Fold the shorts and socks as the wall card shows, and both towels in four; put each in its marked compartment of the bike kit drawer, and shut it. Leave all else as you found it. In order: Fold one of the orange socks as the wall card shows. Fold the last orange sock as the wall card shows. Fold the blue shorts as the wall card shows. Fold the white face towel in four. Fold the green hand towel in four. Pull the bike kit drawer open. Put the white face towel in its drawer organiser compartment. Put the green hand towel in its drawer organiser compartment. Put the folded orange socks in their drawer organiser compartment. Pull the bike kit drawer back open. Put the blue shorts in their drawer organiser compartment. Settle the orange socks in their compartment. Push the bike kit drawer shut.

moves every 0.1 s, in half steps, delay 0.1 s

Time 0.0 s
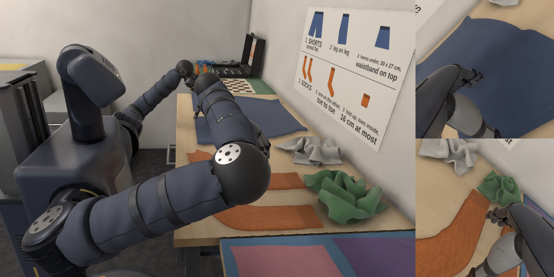C526 R531593420500600500600500506096t515488623i521606624m504606625r487607622l472604602e518555339 L507607522500600500400500494096t515512623i521394624m504394625r487393622l472396602e425611532

hold
E500490
E501466
E501432
E502402
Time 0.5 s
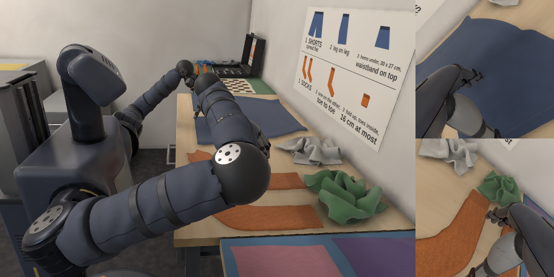C526 R531593420500600500600500506096t515488623i521606624m504606625r487607622l472604602e518555339 L507607522500600500400500494096t515512623i521394624m504394625r487393622l472396602e425611532

E502383
E502382
E502398
E502429
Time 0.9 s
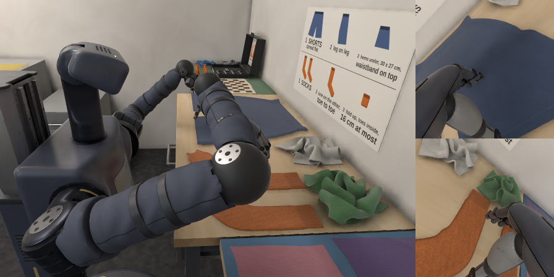C526 R531593420500600500600500506096t515488623i521606624m504606625r487607622l472604602e518555339 L507607522500600500400500494096t515512623i521394624m504394625r487393622l472396602e425611532

hold
hold
hold
hold
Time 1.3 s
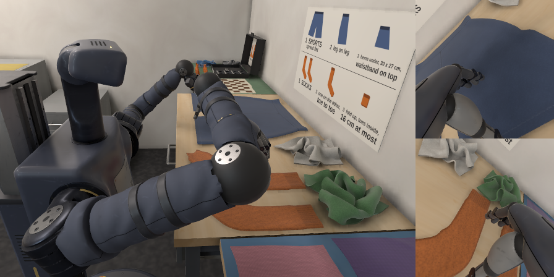C526 R531593420500600500600500506096t515488623i521606624m504606625r487607622l472604602e518555339 L507607522500600500400500494096t515512623i521394624m504394625r487393622l472396602e425611532

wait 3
E491504
E469513
E438526
E405539
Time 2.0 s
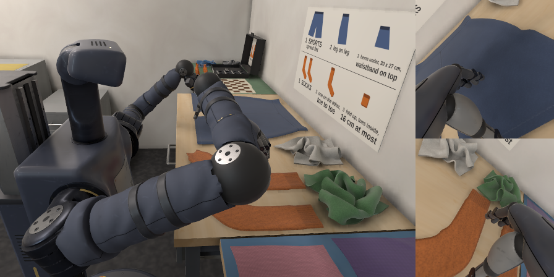C526 R531593420500600500600500506096t515488623i521606624m504606625r487607622l472604602e518555339 L507607522500600500400500494096t515512623i521394624m504394625r487393622l472396602e425611532

E378551
E361558
E356560
E364556
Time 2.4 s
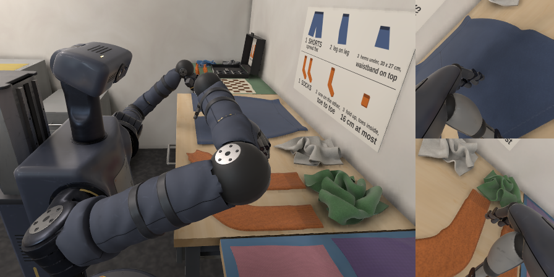C526 R531593420500600500600500506096t515488623i521606624m504606625r487607622l472604602e518555339 L507607522500600500400500494096t515512623i521394624m504394625r487393622l472396602e425611532

E383548
E412536
E448522
hold
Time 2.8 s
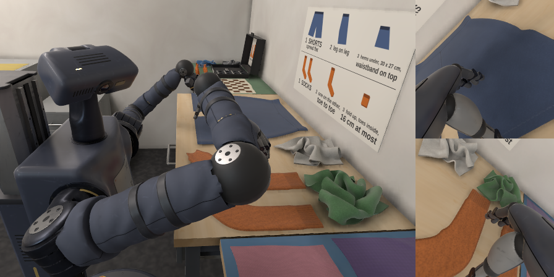C526 R531593420500600500600500506096t515488623i521606624m504606625r487607622l472604602e518555339 L507607522500600500400500494096t515512623i521394624m504394625r487393622l472396602e425611532

hold
hold
hold
hold
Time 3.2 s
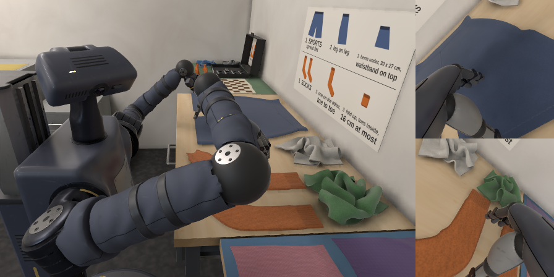C526 R531593420500600500600500506096t515488623i521606624m504606625r487607622l472604602e518555339 L507607522500600500400500494096t515512623i521394624m504394625r487393622l472396602e425611532

hold
E501500
E513500
E535501
E564502
E593503
E620504
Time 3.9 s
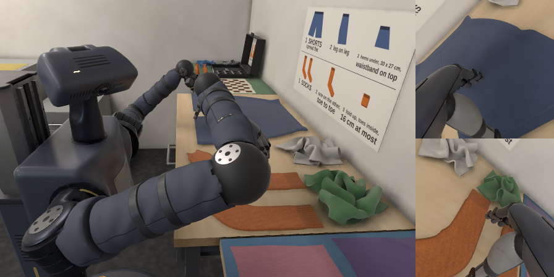C526 R531593420500600500600500506096t515488623i521606624m504606625r487607622l472604602e518555339 L507607522500600500400500494096t515512623i521394624m504394625r487393622l472396602e425611532

E641504
E657505
E664505
E665505
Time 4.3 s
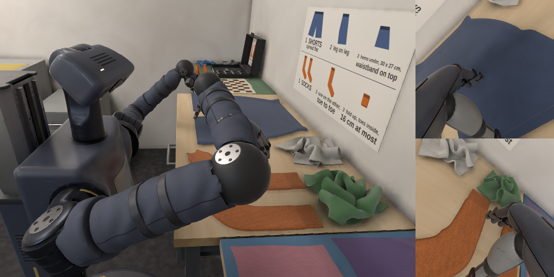C526 R531593420500600500600500506096t515488623i521606624m504606625r487607622l472604602e518555339 L507607522500600500400500494096t515512623i521394624m504394625r487393622l472396602e425611532

E657505
E642504
E621504
E594503
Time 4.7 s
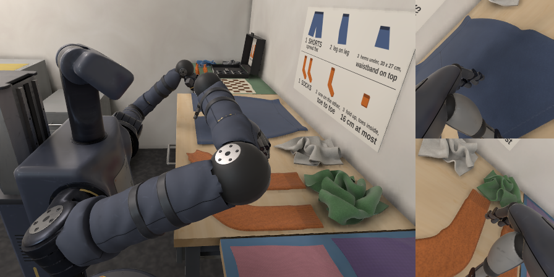C526 R531593420500600500600500506096t515488623i521606624m504606625r487607622l472604602e518555339 L507607522500600500400500494096t515512623i521394624m504394625r487393622l472396602e425611532

E563502
hold
hold
hold
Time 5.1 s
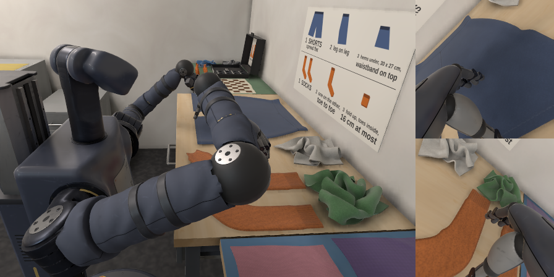C526 R531593420500600500600500506096t515488623i521606624m504606625r487607622l472604602e518555339 L507607522500600500400500494096t515512623i521394624m504394625r487393622l472396602e425611532

hold
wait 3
R500498500 L500498500
R500492500e500492500 L500492500e500492500
R500484500e500484500 L500484500e500484500
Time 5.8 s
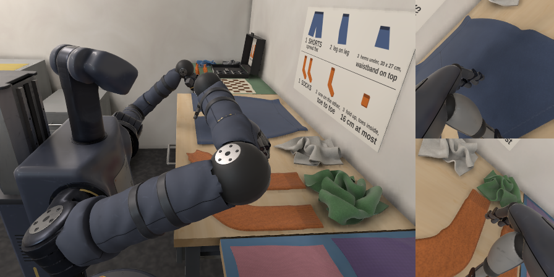C526 R531593420500600500600500506096t515488623i521606624m504606625r487607622l472604602e518555339 L507607522500600500400500494096t515512623i521394624m504394625r487393622l472396602e425611532

R499476498e500476500 L499476498e500476500
R499468498e500468500 L499468498e500468500
R500460500e500460500 L500460500e500460500
R500452500e498456501 L500452500e503454501
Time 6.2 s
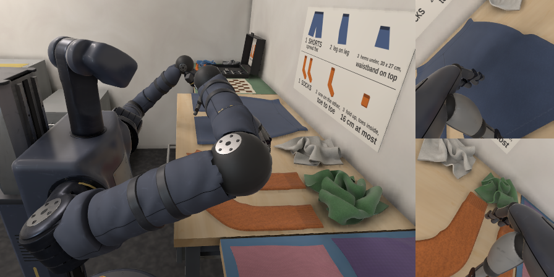C526 R531588420500600500600500506096t515488623i521606624m504606625r487607622l472604602e518550339 L507601522500600500400500494096t515512623i521394624m504394625r487393622l472396602e425606532

R500450500e498456501 L500448500e504454502
R499454498e500458500 L500454500e503458501
R499458498e500458500 L500458500e500458500
R500458500e500458500 L499458498e500458500
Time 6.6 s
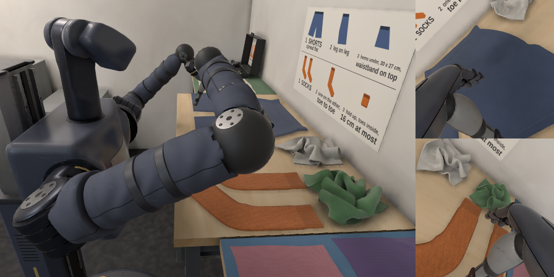C526 R531577420500600500600500506096t515488623i521606624m504606625r487607622l472604602e517540339 L507591523500600500400500494096t515512623i521394624m504394625r487393622l472396602e426596532

R500458500e500458500 L499458498e500458500
R500458500e500458500 L500458500e500458500
R500460500e500458500 L500460500e500460500
R500460500e500458500 L500458500e500458500
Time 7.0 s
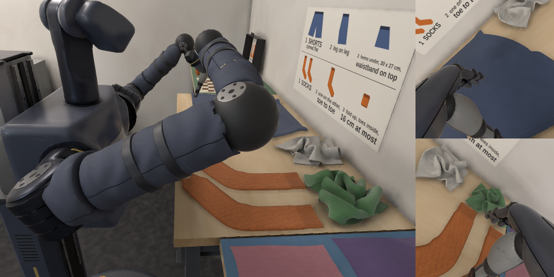C526 R531567420500600500600500506096t515488623i521606624m504606625r487607622l472604602e517529339 L507580523500600500400500494096t515512623i521394624m504394625r487393622l472396602e426585532

R500458500e500458500 L500456500e500456500
R499458498e500458500 L500458500e500458500
R499456498e500458500 L499458498e500458500
R500458500e500458500 L499460498e500460500
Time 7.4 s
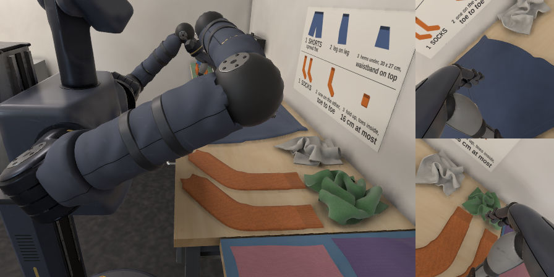C526 R531559420500600500600500506096t515488623i521606624m504606625r487607622l472604602e517522339 L507572523500600500400500494096t515512623i521394624m504394625r487393622l472396602e426577532

R500458500e500458500 L500458500e500458500
R500460500e500460500 L500460500e500458500
R500460500e500460500 L500458500e500460500
R500462500e500460500 L500462500e500460500
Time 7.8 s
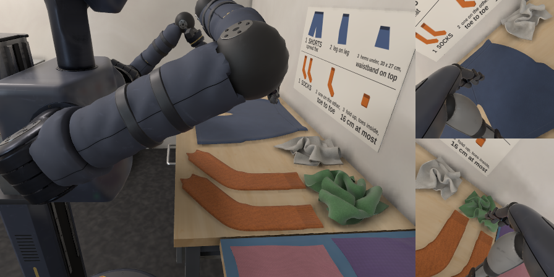C526 R531549420500600500600500506096t515488623i521606624m504606625r487607622l472604602e517513339 L507563523500600500400500494096t515512623i521394624m504394625r487393622l472396602e426568532

R499460498e500460500 L500460500e500460500
R499460498e500460500 L499460498e500460500
R500460500e500460500 L499460498e500460500
R500460500e500460500 L500460500e500460500
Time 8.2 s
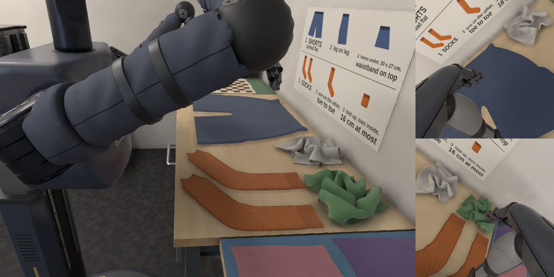C526 R531541420500600500600500506096t515488623i521606624m504606625r487607622l472604602e517504339 L507554523500600500400500494096t515512623i521394624m504394625r487393622l472396602e426560532

R500460500e500460500 L500460500e500460500
R500462500e500462500 L500462500e500460500
R500462500e500462500 L500462500e500462500
R499460498e500462500 L500460500e502462499
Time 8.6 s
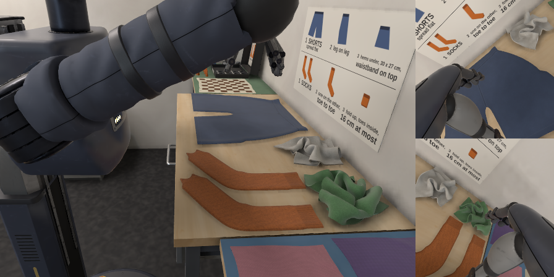C526 R531532420500600500600500506096t515488623i521606624m504606625r487607622l472604602e517495339 L507546523500600500400500494096t515512623i521394624m504394625r487393622l472396602e425551532

R499464498e502462499 L499462498e500462500
R500472500e503464498 L499470498e496466498
R500478500e503472501 L500480500e496474498
R500488500e502486499 L500488500e497486499
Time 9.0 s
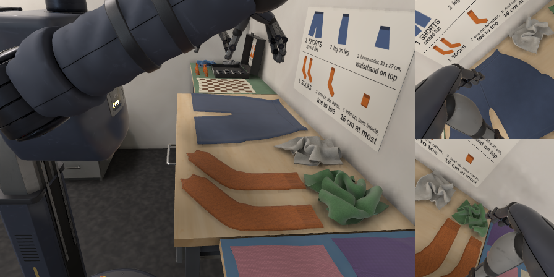C526 R531524420500600500600500506096t515488623i521606624m504606625r487607622l472604602e517487339 L507538522500600500400500494096t515512623i521394624m504394625r487393622l472396602e425543532

hold
R502498499
L502498499
hold
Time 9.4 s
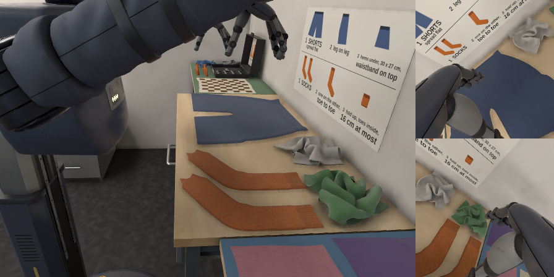C526 R531523420500600500600500506096t515488623i521606624m504606625r487607622l472604602e518485339 L507537523500600500400500494096t515512623i521394624m504394625r487393622l472396602e425541532

hold
E495500
E474500
E443500
E414500
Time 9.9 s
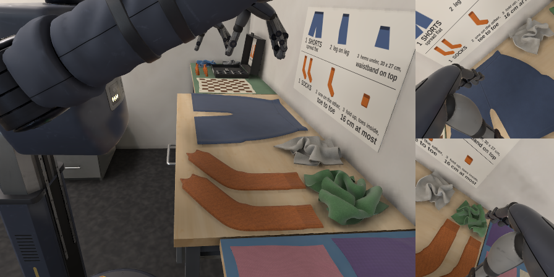C526 R531523420500600500600500506096t515488623i521606624m504606625r487607622l472604602e518485339 L507537522500600500400500494096t515512623i521394624m504394625r487393622l472396602e425541532

E401500
E410500
E439500
hold
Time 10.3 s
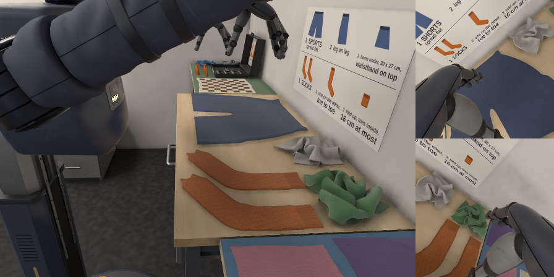C526 R531523420500600500600500506096t515488623i521606624m504606625r487607622l472604602e518485339 L507537522500600500400500494096t515512623i521394624m504394625r487393622l472396602e425541532

hold
hold
hold
hold
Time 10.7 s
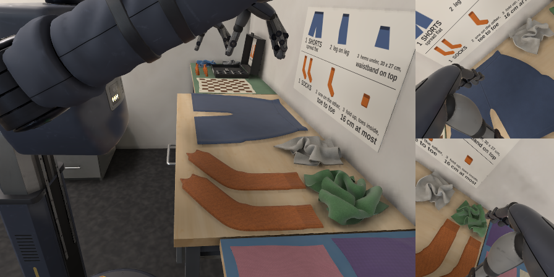C526 R531523420500600500600500506096t515488623i521606624m504606625r487607622l472604602e518485339 L507537522500600500400500494096t515512623i521394624m504394625r487393622l472396602e425541532

hold
E499500
E487502
E462506
E429512
E398517
E374521
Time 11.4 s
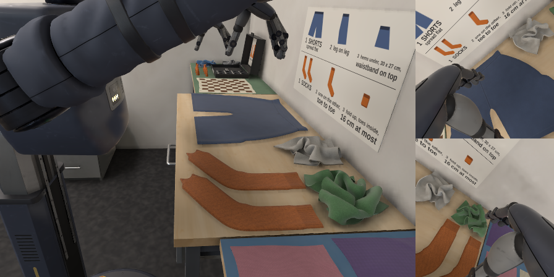C526 R531523420500600500600500506096t515488623i521606624m504606625r487607622l472604602e518485339 L507537522500600500400500494096t515512623i521394624m504394625r487393622l472396602e425541532

E362523
E363523
E377520
E404516
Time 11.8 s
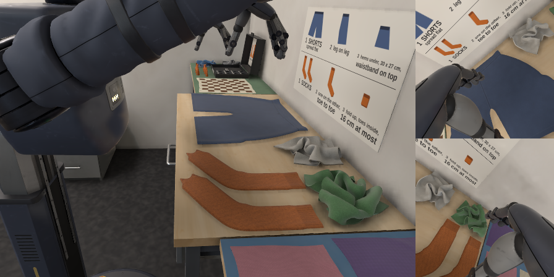C526 R531523420500600500600500506096t515488623i521606624m504606625r487607622l472604602e518485339 L507537522500600500400500494096t515512623i521394624m504394625r487393622l472396602e425541532

E439510
hold
hold
hold
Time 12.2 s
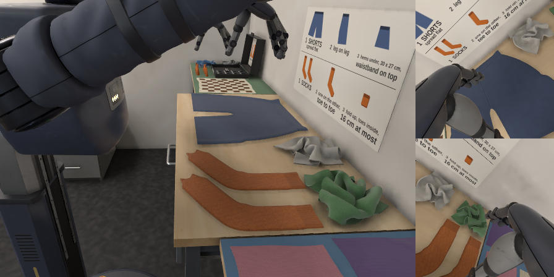C526 R531523420500600500600500506096t515488623i521606624m504606625r487607622l472604602e518485339 L507537522500600500400500494096t515512623i521394624m504394625r487393622l472396602e425541532

hold
hold
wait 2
B493500500
B478500500
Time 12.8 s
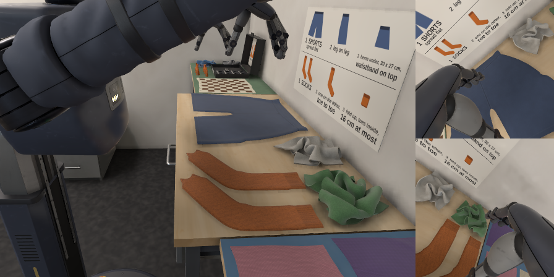C526 R531523420500600500600500506096t515488623i521606624m504606625r487607622l472604602e518485339 L507537522500600500400500494096t515512623i521394624m504394625r487393622l472396602e425541532

B463500500
B456500500
B457500500
B466500500
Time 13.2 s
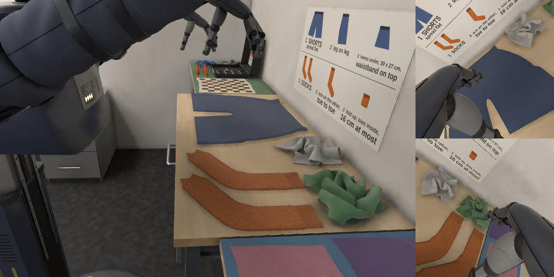C526 R514523419500600500600500506096t515488623i521606624m504606625r487607622l472604602e504485338 L491536521500600500400500494096t515512623i521394624m504394625r487393622l472396602e411541531

B482500500
hold
hold
hold
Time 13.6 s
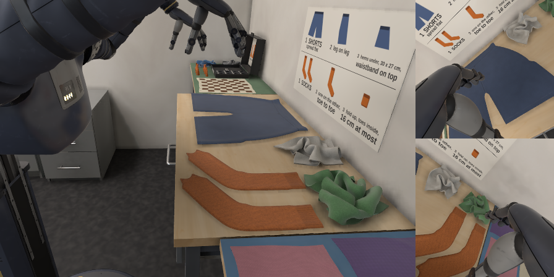C526 R508523419500600500600500506096t515488623i521606624m504606625r487607622l472604602e495485338 L485537521500600500400500494096t515512623i521394624m504394625r487393622l472396602e402541530

hold
hold
hold
hold
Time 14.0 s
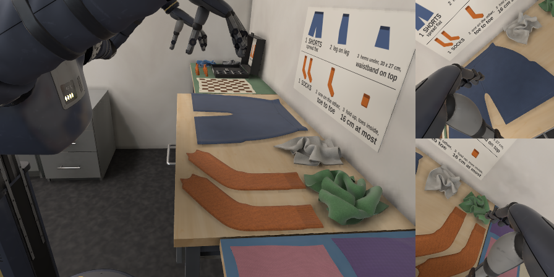C526 R508523419500600500600500506096t515488623i521606624m504606625r487607622l472604602e495485337 L484536521500600500400500494096t515512623i521394624m504394625r487393622l472396602e402541530

hold
E512500
E538500
E572500
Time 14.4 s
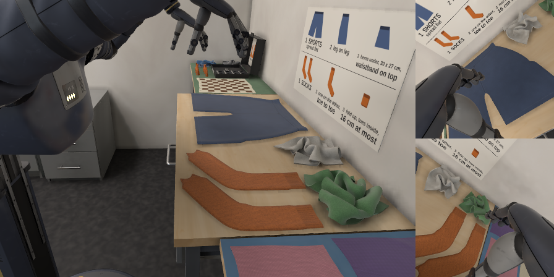C526 R508523419500600500600500506096t515488623i521606624m504606625r487607622l472604602e495485337 L485537521500600500400500494096t515512623i521394624m504394625r487393622l472396602e402541530

E602500
E621500
E622500
E606500
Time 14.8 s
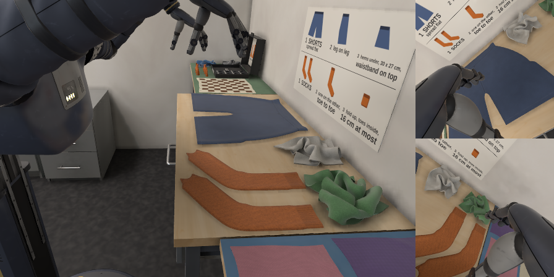C526 R508523419500600500600500506096t515488623i521606624m504606625r487607622l472604602e495485337 L485537521500600500400500494096t515512623i521394624m504394625r487393622l472396602e402541530

E575500
hold
hold
hold
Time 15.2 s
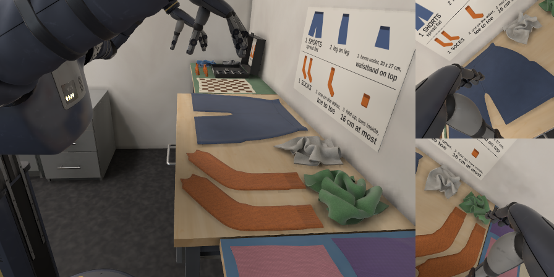C526 R508523419500600500600500506096t515488623i521606624m504606625r487607622l472604602e495485337 L485537521500600500400500494096t515512623i521394624m504394625r487393622l472396602e402541530

hold
hold
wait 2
R514518501t500508501i500492501m500492500r500492500l500494503e499498496 L505512497500504500500t500492501i500508501m500508500r500509500l500506503
R533536502t500512501i500488501m500488500r500488500l500491505e500498494 L512528495500508500500t500489501i500512501m500512500r500512500l500509505
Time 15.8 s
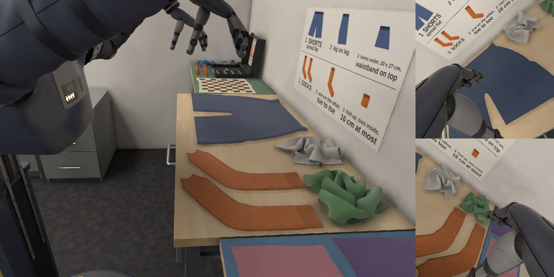C526 R508523419500600500600500506096t515488623i521605624m504606625r487606622l472604602e495485337 L485537521500600500400500494096t515512623i521395624m504394625r487393622l472396602e402541530

R550556504t500512501i500487501m500488500r500488500e507516496 L517546490500512500500t500488501i500513501m500512500r500512500
R563572505t500512500i500489500m500488500r500488500l501494503 L522556485500514500500t500488500i500511500m500512500r500512500l501506503
R567580504t500512500i500489500m500488500r500488500l501491503 L524560479500514500500t500488500i500511500m500512500r500512500l501509503
R567578504t500512500i500489500m500488500r500488500l501490502e524558502 L523560473500516500500t500488500i500511500m500512500r500512500l501510502
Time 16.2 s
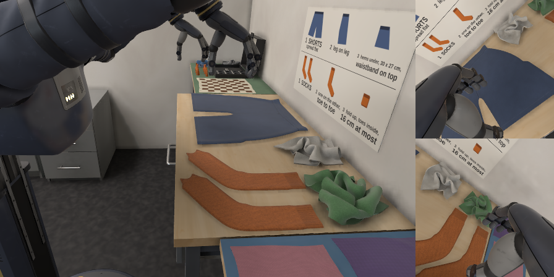C526 R520537420500600500600500506071t515504624i521589626m504590625r488590622l472594607e497489337 L489547518500600500400500504071t515496624i521411626m504410625r488410622l472406607e401544530

R563576505t500502500i500501500m500499500r500494500l500492501e524562504 L520560468500516500500t500498500i500499500m500501500r500505500l500508501
R559574504t500509500i500497500m500498500r500495500l500493500e517552504 L519560466500516500500t500491500i500503500m500502500r500505500l500507500
R556572506t500501500i500496500m500496500r500497500l500497500 L515558463500516500500t500498500i500504500m500504500l500503500
R554572505t500503500i500496500m500495500r500497500l500497500 L512558460499516498500t500497500i500504500m500505500r500503500l500503500
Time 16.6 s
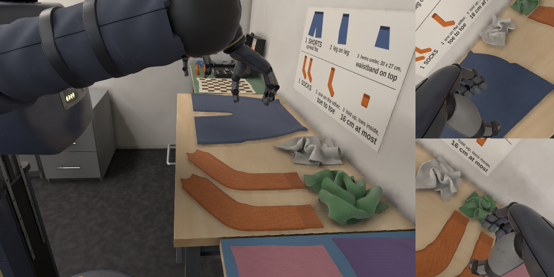C526 R535555421499600500600501506052t515515625i521581626m504582625r488580622l473582609e502503339 L494562510499600500401499517052t515486625i521419626m504418625r488420622l473418609e399545529

R552570505m500499500 L508558459499518498500m500501500r500502500
R552568505t501512498i500495499m500498499 L507556456500522500500t500488498i500505499m500502499
R550568504t500502500i500498500m500498500l500499500 L507556448500526500500t500498500i500502500m500502500l500501500
R546568505t500505500i500496500m500497500 L506556442500528500500t500495500i500504500m500503500e509482506
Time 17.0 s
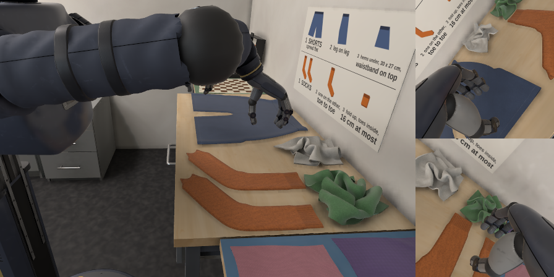C526 R545569422499600499600501506044t516519624i521577625m504580625r488579622l473581609e503510341 L495573502499600500405499531044t515481624i521423625m504421625r488422622l473419609e399546529

R546566505t499495500i500501500m500499500 L506554435500530500500t500505500i500499500m500501500e516474510
R544564505t500497500 L505554429498530500500t500503500e526466513
R542564504 L507554423499530498500e539446516
R542562504 L508554418500530498500e564418518
